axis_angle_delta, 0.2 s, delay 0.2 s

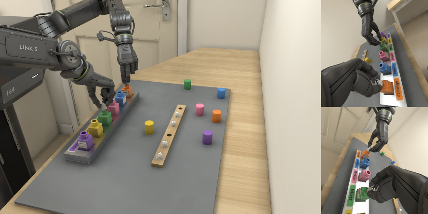R 417 -30 102, 0 0 -100, 50 87 0, 8, tips 13 28 104, 20 48 105, 5 50 105, -9 36 47, -18 35 43. L 419 147 103, 0 -1 -100, -50 87 0, 9, tips 13 -26 104, 20 -48 105, 5 -47 105, -8 -36 47, -19 -35 43. Base. Camera 786 -661 499, -25 83 -51, 96 27 -3

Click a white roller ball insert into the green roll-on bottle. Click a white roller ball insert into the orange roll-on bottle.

right position: 0.0 0.0 -0.7; rotation: 0.07 0.13 0.99 0.5; gripper: 0.8; thumb: -0.1 -0.1 0.0; ring: 0.0 -0.1 0.0; little: 0.0 0.0 0.0
left position: 0.0 0.0 -0.7; rotation: -0.07 0.16 0.98 0.5; gripper: 1.0; thumb: 0.0 0.1 0.0; index: 0.0 0.0 0.0; middle: 0.0 0.0 0.0; ring: -0.1 0.0 -0.1; little: 0.1 0.0 -0.1
